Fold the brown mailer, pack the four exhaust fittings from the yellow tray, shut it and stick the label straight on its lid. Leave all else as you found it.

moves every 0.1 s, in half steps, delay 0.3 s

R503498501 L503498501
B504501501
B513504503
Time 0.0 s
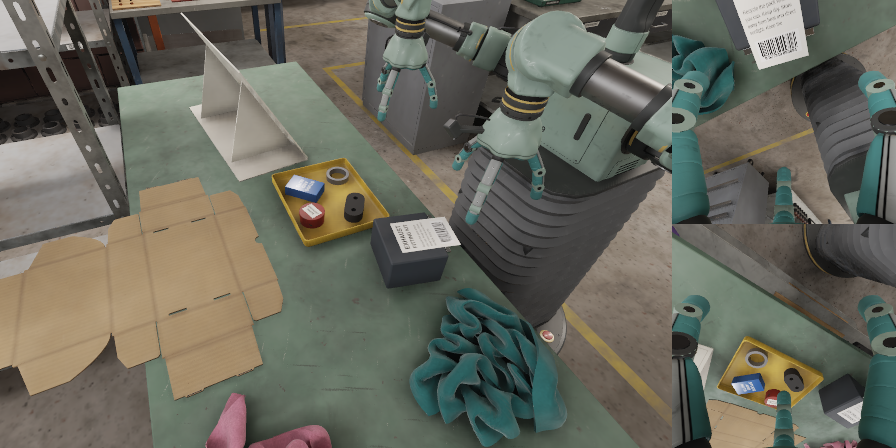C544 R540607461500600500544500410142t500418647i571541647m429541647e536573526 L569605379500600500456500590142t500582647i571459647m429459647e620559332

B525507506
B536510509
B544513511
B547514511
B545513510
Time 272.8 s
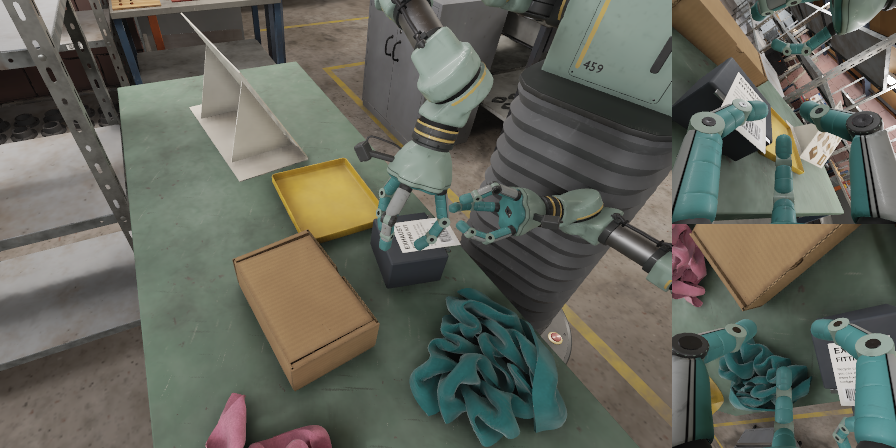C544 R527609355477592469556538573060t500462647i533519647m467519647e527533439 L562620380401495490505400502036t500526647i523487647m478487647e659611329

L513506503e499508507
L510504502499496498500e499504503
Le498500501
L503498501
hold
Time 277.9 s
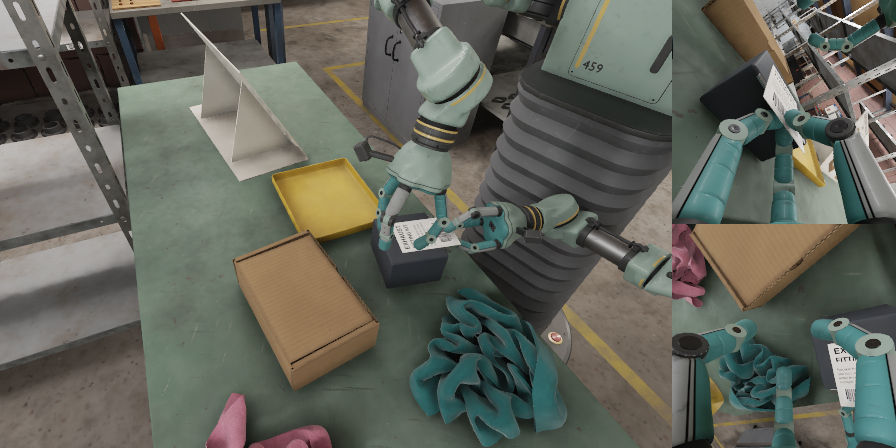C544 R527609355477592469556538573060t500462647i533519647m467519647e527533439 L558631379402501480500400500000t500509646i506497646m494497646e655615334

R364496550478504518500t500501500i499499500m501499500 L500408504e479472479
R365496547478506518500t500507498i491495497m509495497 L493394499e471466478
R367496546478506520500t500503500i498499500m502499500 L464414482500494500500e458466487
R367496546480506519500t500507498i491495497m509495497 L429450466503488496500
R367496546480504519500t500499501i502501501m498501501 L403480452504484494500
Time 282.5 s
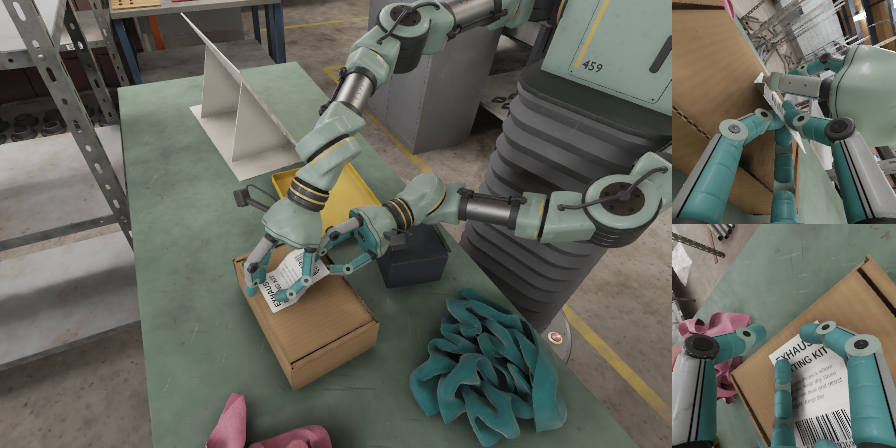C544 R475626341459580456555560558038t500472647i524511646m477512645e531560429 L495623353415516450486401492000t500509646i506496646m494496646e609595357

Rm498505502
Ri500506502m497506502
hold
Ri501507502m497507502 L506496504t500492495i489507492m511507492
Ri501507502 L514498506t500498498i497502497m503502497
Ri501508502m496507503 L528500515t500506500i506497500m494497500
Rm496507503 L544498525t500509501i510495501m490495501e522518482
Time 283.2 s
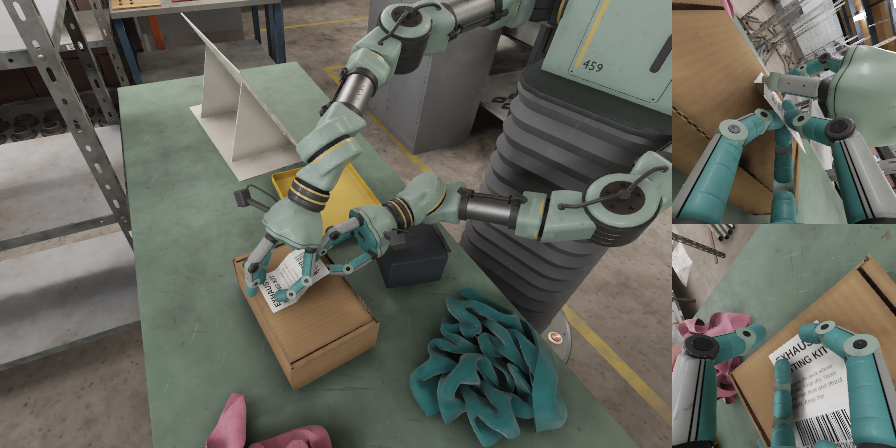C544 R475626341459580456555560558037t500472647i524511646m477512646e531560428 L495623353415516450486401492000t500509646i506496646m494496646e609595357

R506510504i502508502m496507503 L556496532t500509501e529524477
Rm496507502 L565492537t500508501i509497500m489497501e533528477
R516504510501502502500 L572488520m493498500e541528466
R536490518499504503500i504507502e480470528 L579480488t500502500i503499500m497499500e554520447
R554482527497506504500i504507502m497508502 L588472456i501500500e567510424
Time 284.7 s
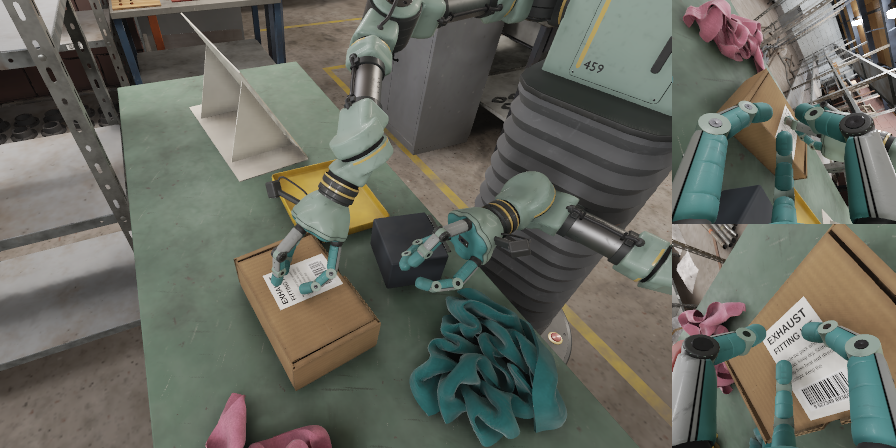C544 R486625346454577456555564554042t500472647i525515647m475515647e526553437 L534612341415516451486401492026t500521647i519489647m481490647e640601328

R519488511500504500500i500501500
R529470517498504501500
R535476521497506504500i500503501m500503501
R533494522m500501500 L504496503
R526520516
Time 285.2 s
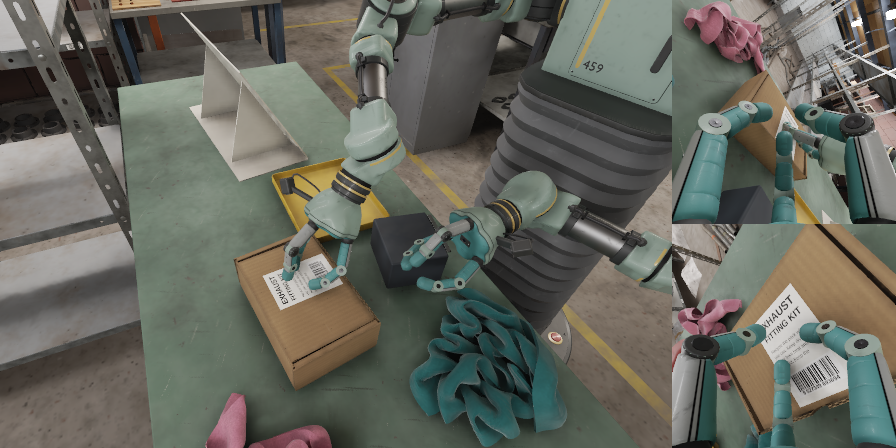C544 R490626349452576456556565551039t500472647i524513646m476513646e525552440 L534612341415516450486401492026t500521647i519489647m481490647e640601328

R516528510498502501500i500499500
R508524503i500499500
hold
Ri500503500m499502501
Ri500505501m498503502
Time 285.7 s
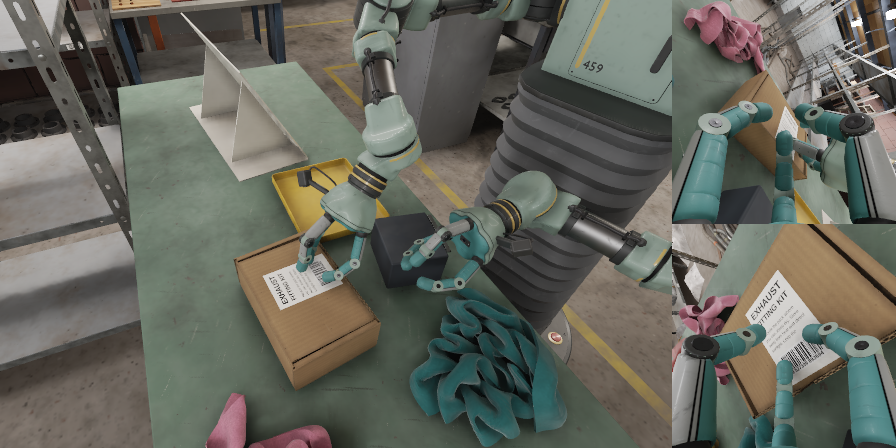C544 R495626352449574456556567549039t500472647i524512646m477513646e524552442 L534612341415516450486401492026t500521647i519489647m481490647e640601328

hold
Ri499506501m497504502
Ri499507501m497505502
hold
Ri499508502m496506503
Ri499509502m496506503
Rm496507503 L500500500
Ri499509502
R503510501i499509501m495507502 L499500498
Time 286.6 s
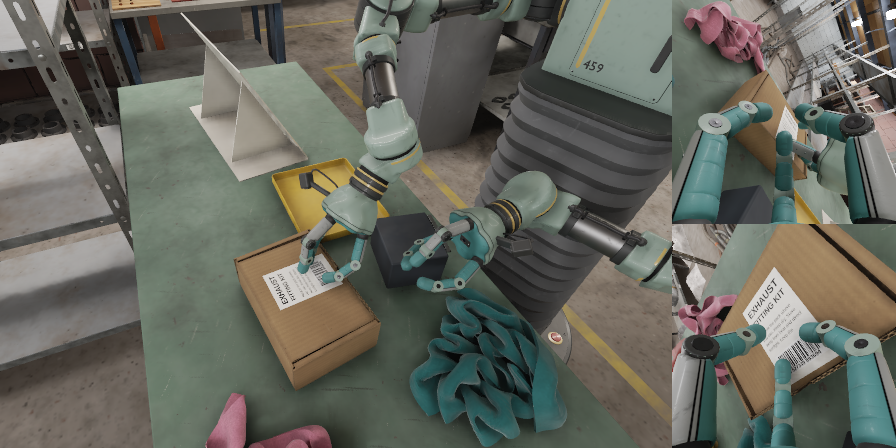C544 R495626352449574456556568548038t500472647i524511646m477512646e524553442 L534612341415516450486401492026t500521647i519489647m481490647e640601328

Ri500510501
Ri500510501 L500498500
Rm495507503
Ri500511502
R504486507m494507503e499484498
R504450516m494508503
R507428541i501510501
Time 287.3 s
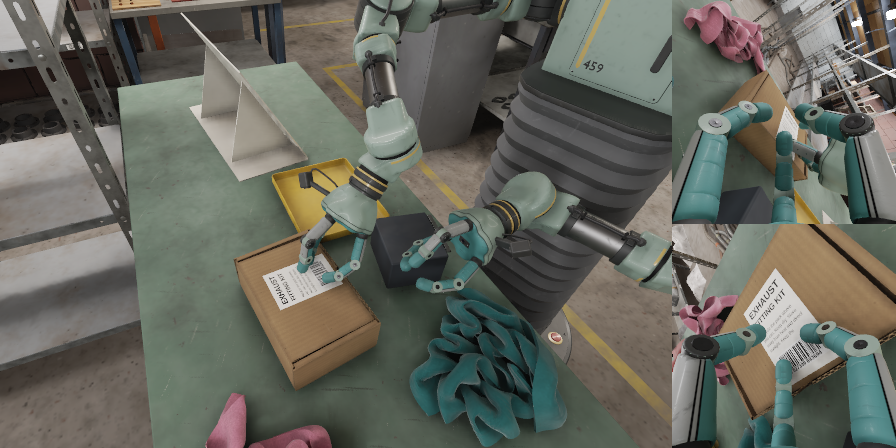C544 R495626352449574456556568548039t500472647i524513646m477513646e524553442 L534612341415516450486401492026t500521647i519489647m481490647e640601328

R509422576i502501500m500500499 L503496501
R512436606i501494499m503495498
R512450623i500492499m504494498
R513458625i500494499e484464611
R510462624
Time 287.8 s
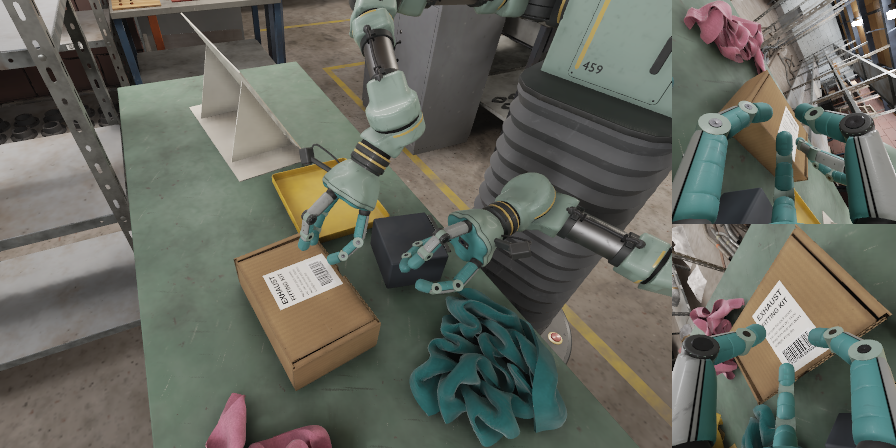C544 R495617359449574456556567549047t500472647i524522648m472519648e522545448 L533613340415516450486401492026t500521647i519489647m481490647e640601328

R511462622
R511462622
R511468599
R509480563
hold
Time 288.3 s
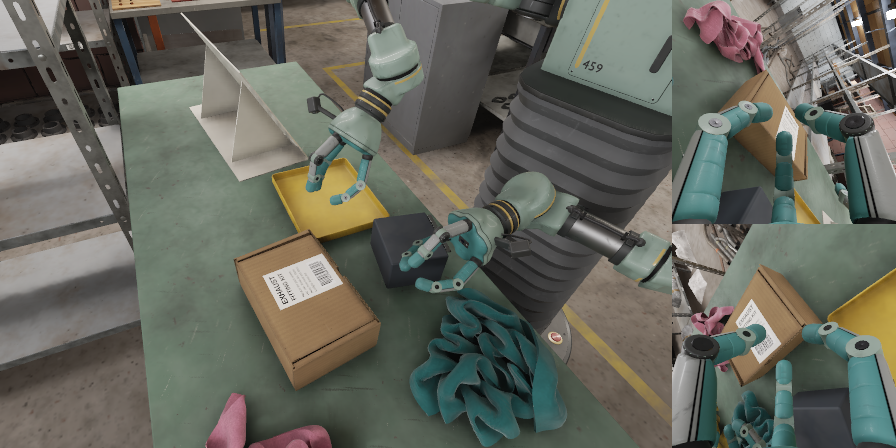C544 R497608385449574456556567548041t500472647i525514647m475514647e518537473 L533613341415516450486401492026t500521647i519489647m481490647e640601328

hold
hold
hold
hold
R502496495
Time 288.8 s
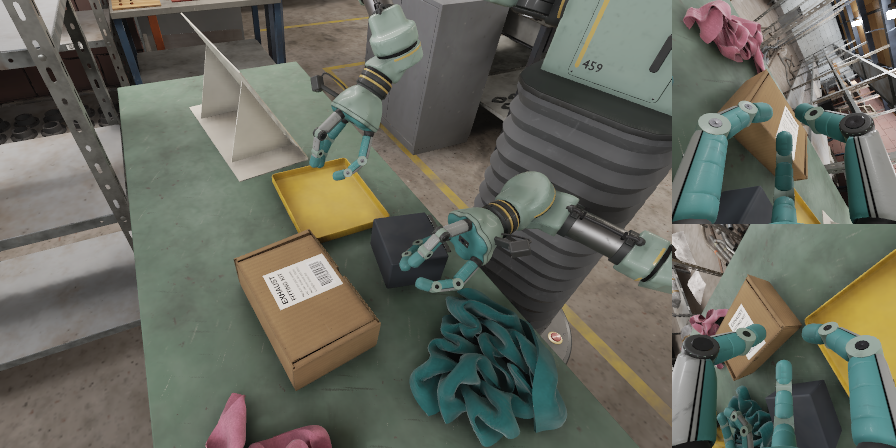C544 R498605395449574456556567548041t500472647i525514647m476514647e519535486 L533613341415516450486401492026t500521647i519489647m481490647e640601328

R496504460
R487514419502498499500e495504413
R479522385504496498500e497510381
R477524373e502518369
R476524371501496497500e508522373
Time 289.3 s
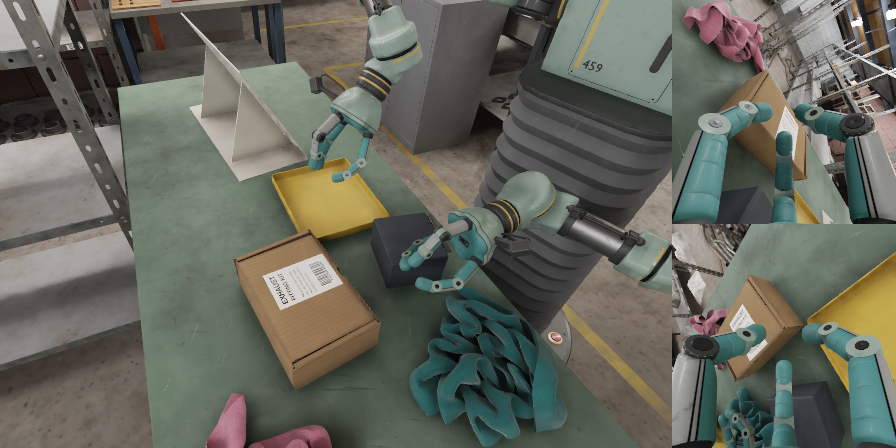C544 R497606393449574456556567548041t500472647i525514647m476514647e519535485 L533612341415516450486401492026t500521647i519489647m481490647e640601328

R478524375501496497500e515532372
R479526381e521534380
R483532390e525544385
R489542405500498500500e527550397
R495548422e526556413
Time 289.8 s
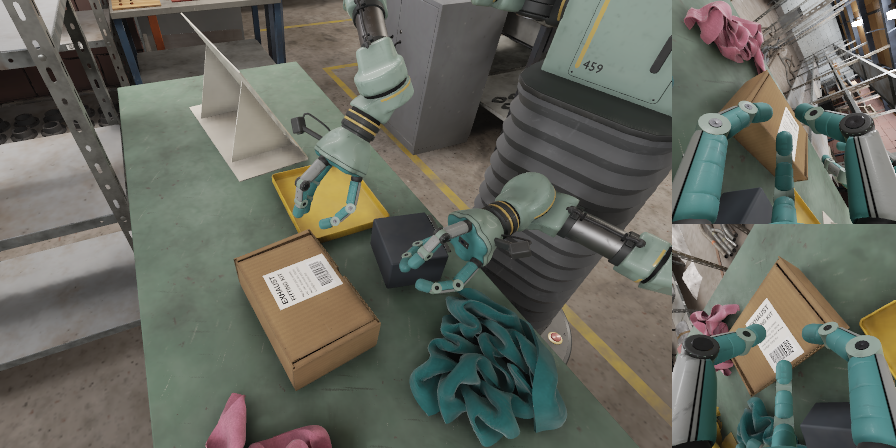C544 R492612367452576456556565551041t500472647i525514647m476514647e519538460 L533613341415516450486401492026t500521647i519489647m481490647e640601328

R499546445
R502540468
R502534486
R503530496
R503520501
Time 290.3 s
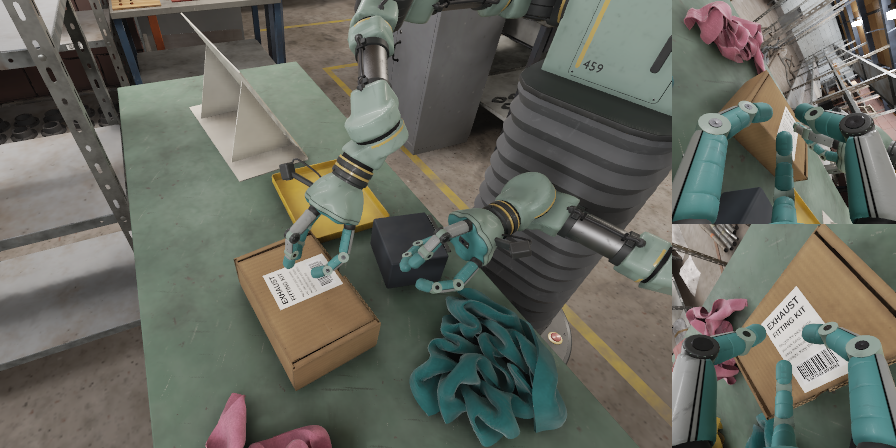C544 R490621349453577456556564552041t500472647i525514647m476514647e524547441 L534613341415516450486401492026t500521647i519489647m481490647e640601328

hold
R500500500
R495500498500498500500
R491500495500496500500m500501500
R488500495500494500500
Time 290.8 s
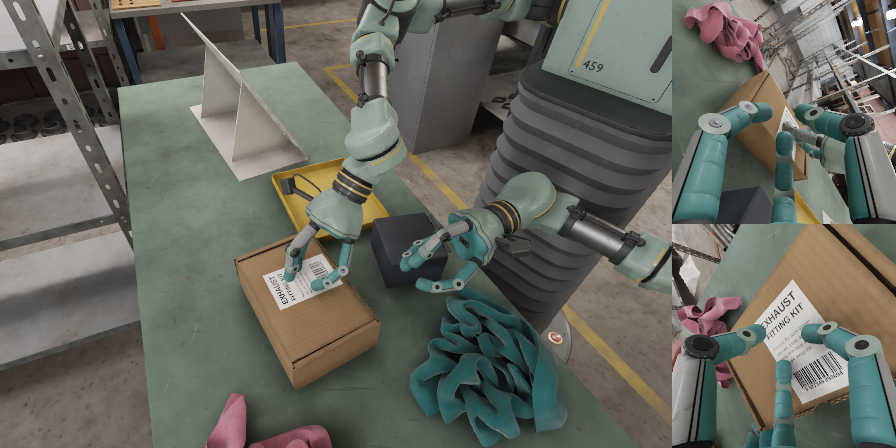C544 R490626348453576456556565552040t500472647i524513646m476513647e525552438 L534613341415516450486401492026t500521647i519489647m481490647e640601328

R489498496
R491498495500496500500
Ri501502501
Rm499502500
hold
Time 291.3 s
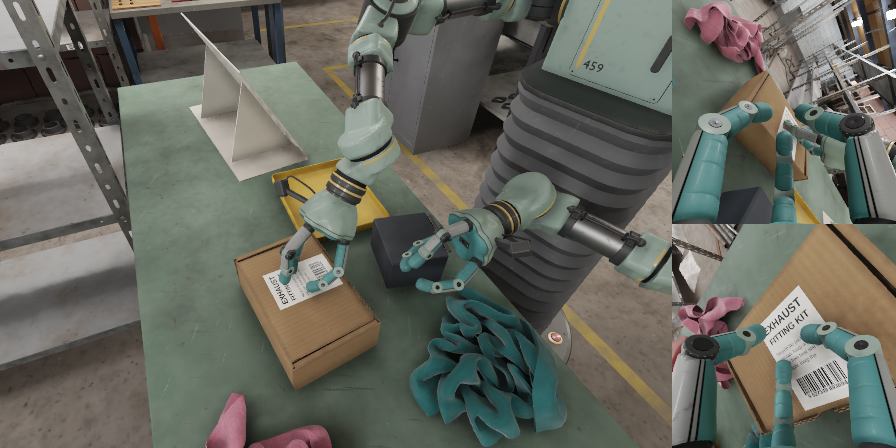C544 R488626347454576455554564554039t500472647i524513646m476513646e526552438 L534613341415516450486401492026t500521647i519489647m481490647e640601328

hold
R490498494502502499500
R477498485504504498500
R464498478503506496500i502502501
R463500476503506496500
R474506484
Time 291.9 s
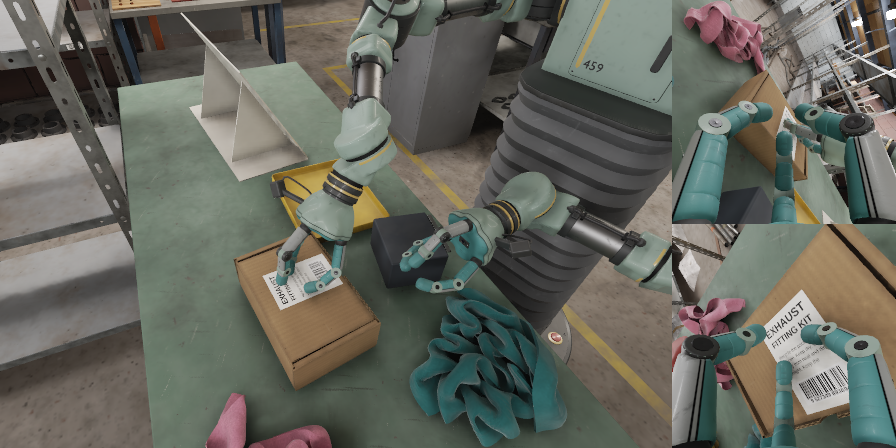C544 R486625346455577455554564554040t500472647i523514646m476514646e526553437 L534612341415516450486401492026t500521647i519489647m481490647e640601328

R488512493502502499500m500501501
R497514499
R501508502
R501488502i503504502
R504468504i503505502
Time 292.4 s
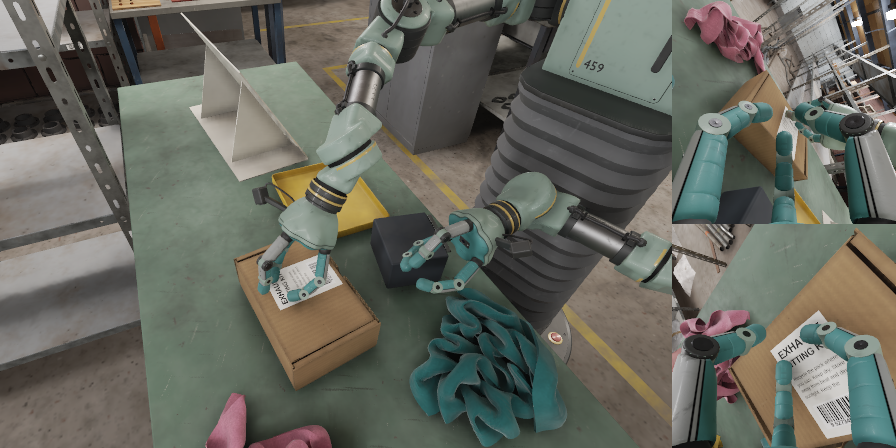C544 R480626342455578458557562554039t500472647i524512646m476513646e530556430 L534612341415516450486401492026t500521647i519489647m481490647e640601328

R532464520503504496500m499503501
R563470538507508492500i501501500m499501500
R591482553510510488500i499499499m500499500
R597492557510510488500i498498499
R577508547509508491500e495474512
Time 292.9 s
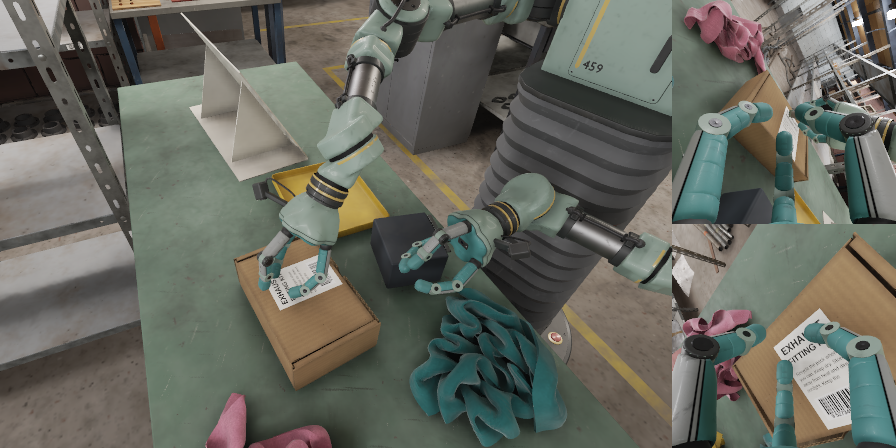C544 R484622344456580460559560554042t500472647i526516648m476515647e528551433 L533613340415516450486401492026t500521647i519489647m481490647e640601328

R551524531
R528536515
R514538506
R506528504
hold
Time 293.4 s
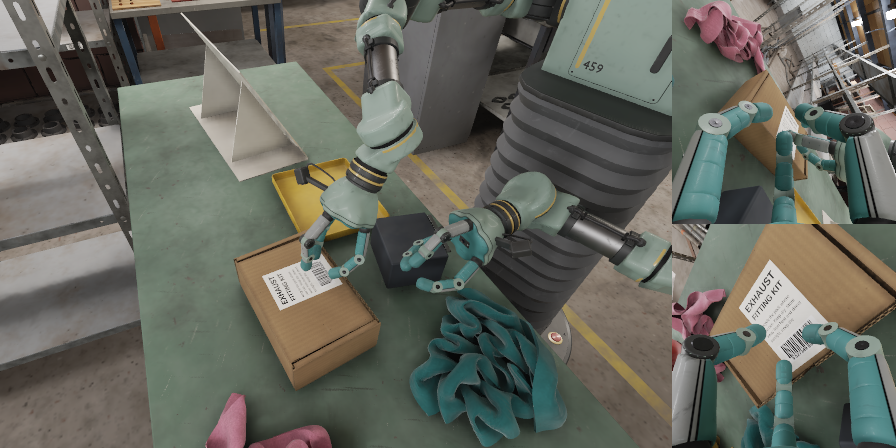C544 R498625352458584466565554553040t500472647i524515647m476514647e526546437 L534613341415516450486401492026t500521647i519489647m481490647e640601328

hold
Ri500504501m499505501
Ri500505502
Ri500506502m499506501
Ri501507502m499507502
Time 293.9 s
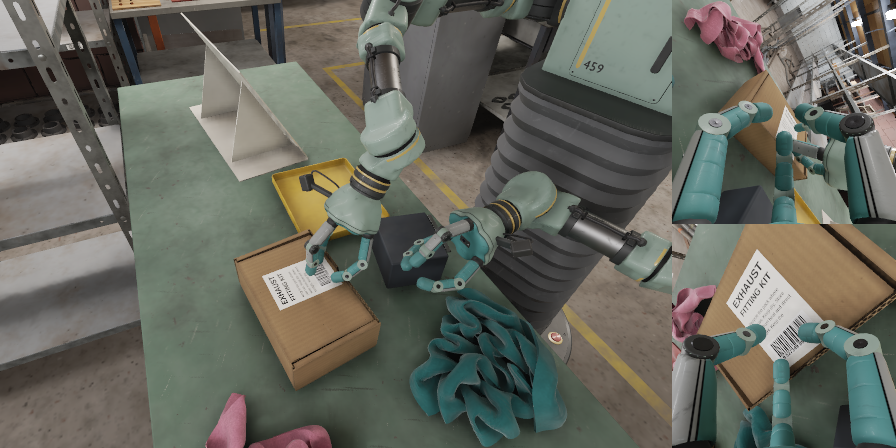C544 R498627353458584466565554553037t500472647i524510645m477510646e526547437 L534612341415516450486401492026t500521647i519489647m481490647e640601328

Rm499508502
R501496502t500492500i509513502m490513502
R502470504501500497500t500490500i512515502m487515501
R504446521i514515502m485516501
R503428547i513512501m487512500
R503424579i503500500m498499500
R503432606i498494499m503494500
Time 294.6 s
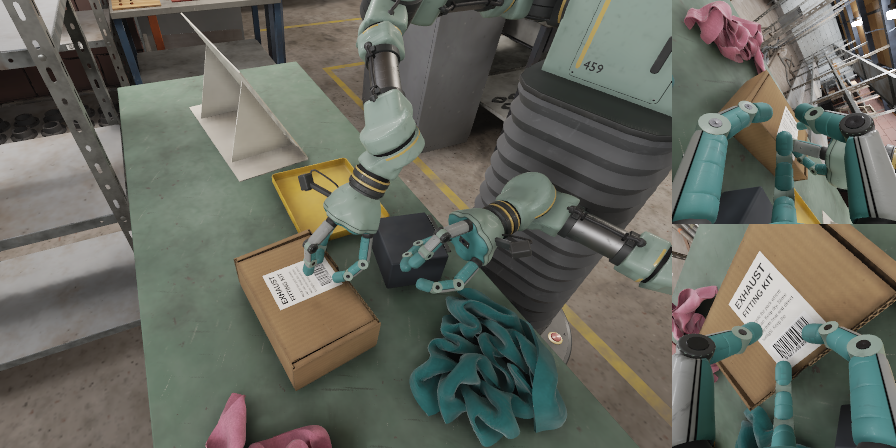C544 R498626353458584466565554554049t500466647i527517646m473517646e526546437 L534613341415516450486401492026t500521647i519489647m481490647e640601328

R503442619i495493499m505493500
R503448623m504495500
R503450623e487460614
R503450623i499499500e494460619
R504456603
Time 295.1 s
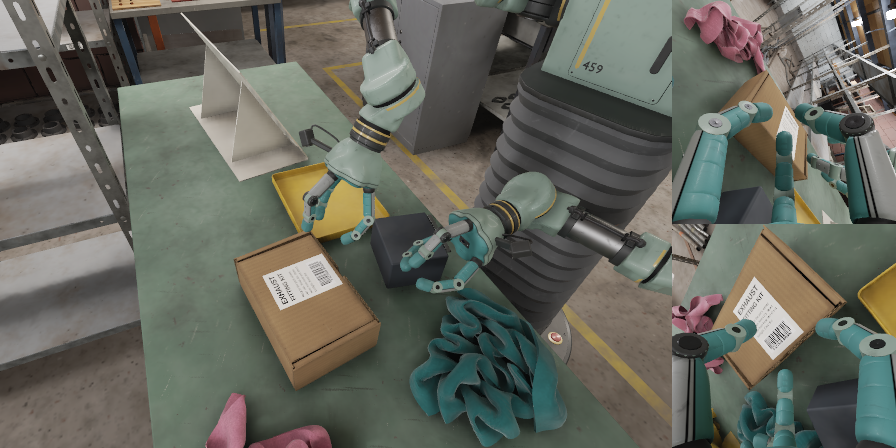C544 R498612370459585466566553553063t500462647i534521647m466521647e521534458 L534612341415516450486401492026t500521647i519489647m481490647e640601328

R505472564
hold
R503496505
hold
hold
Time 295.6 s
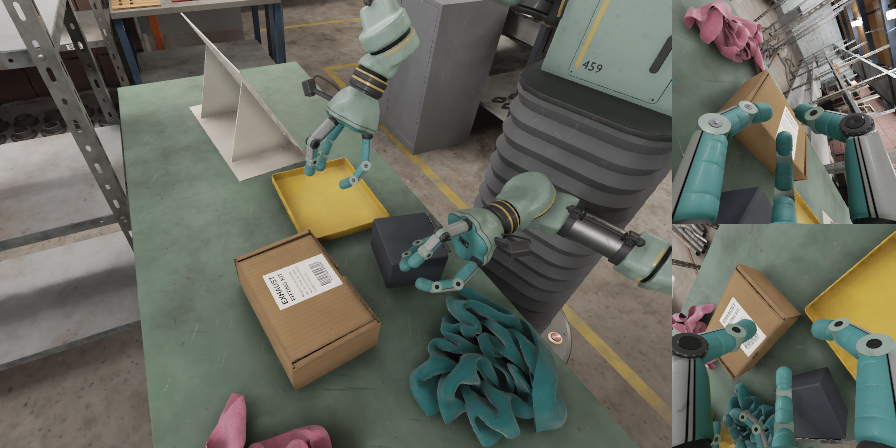C544 R499604390459585466566553553060t500462647i533519647m467519647e520528476 L533612341415516450486401492026t500521647i519489647m481490647e640601328

hold
hold
hold
hold
hold
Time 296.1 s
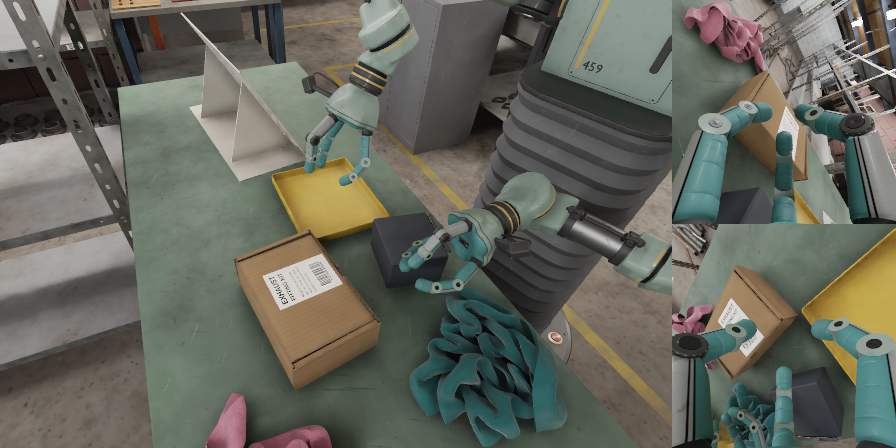C544 R498604391459585466566553554060t500462647i533519647m467519647e520528477 L533613341415516450486401492026t500521647i519489647m481490647e640601328

hold
hold
hold
hold
hold
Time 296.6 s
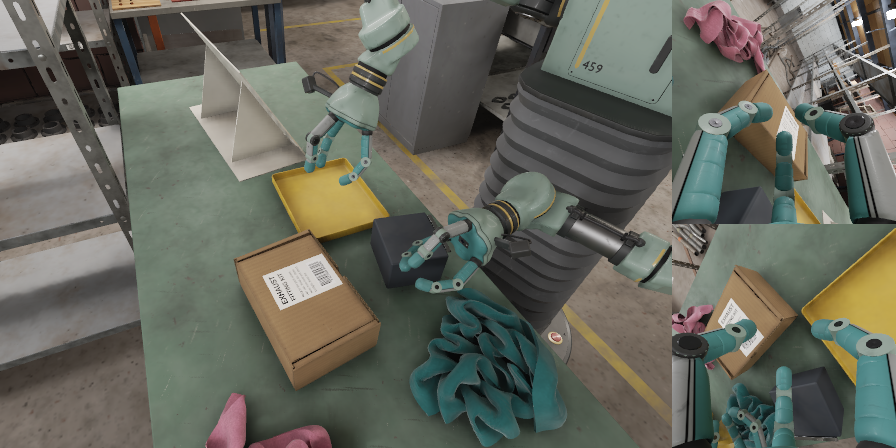C544 R498604391459585466566553554060t500462647i533519647m467519647e520528477 L533613341415516450486401492026t500521647i519489647m481490647e640601328

hold
hold
hold
hold
hold
